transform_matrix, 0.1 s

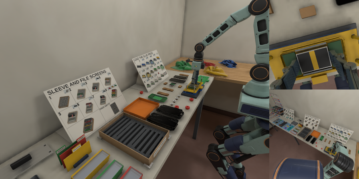R 410 -20 889, 1 0 -100, 1 -100 0, 74. Base. Camera 159 1088 1360, 55 -71 -44, -80 -59 -5
matrix: 1.000 0.015 0.015 0.410 0.015 -1.000 0.001 -0.020 0.015 -0.001 -1.000 0.889; gripper: 0.074
base: 0.000 0.000 0.000

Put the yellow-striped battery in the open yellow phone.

gripper: 0.087
